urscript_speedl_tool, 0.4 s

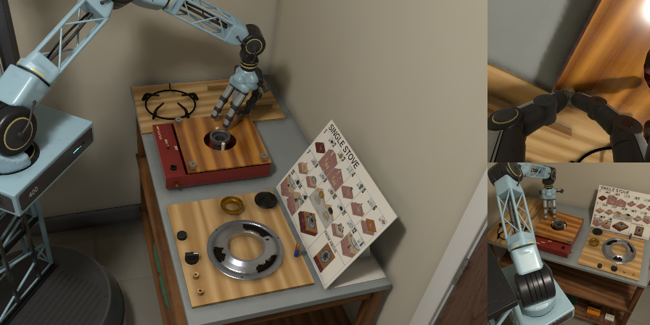R 94 1141 1606, 0 100 0, -76 0 -65, 3, tips 0 -14 173, 30 110 168, 0 13 176, -30 116 164. Base. Camera 1247, 5 65 75, 100 -8 0

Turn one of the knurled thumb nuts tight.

speedl(in_tool([0.002, -0.002, -0.015, 0.00, -0.02, -0.81]), a=5)
rq_move(204)
set_thumb([0.000, -0.025, 0.004])
set_index([0.000, 0.017, -0.013])
set_middle([0.000, 0.034, 0.007])
set_ring([0.000, 0.010, -0.006])
set_base([0.000, 0.000, 0.000])
